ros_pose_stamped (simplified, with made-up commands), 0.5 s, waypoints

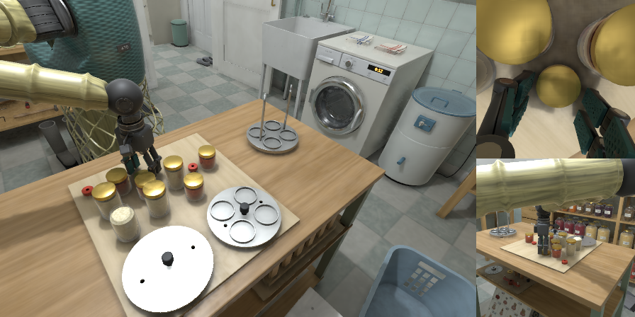R 637 -313 38, 0 0 -100, -95 -32 0, 61. Base. Camera 1171 -624 565, -41 64 -65, 82 57 3
pose: {position: {x: 0.6371, y: -0.3135, z: 0.0375}, orientation: {x: 0.814, y: -0.581, z: 0.000, w: 0.000}}
gripper: {position: 0.0609}
base: {forward: 0.0000, left: 0.0000, turn_left: 0.000}

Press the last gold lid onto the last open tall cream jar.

pose: {position: {x: 0.6372, y: -0.3133, z: 0.0291}, orientation: {x: 0.811, y: -0.585, z: 0.000, w: 0.000}}
gripper: {position: 0.0429}
base: {forward: 0.0001, left: 0.0000, turn_left: 0.000}
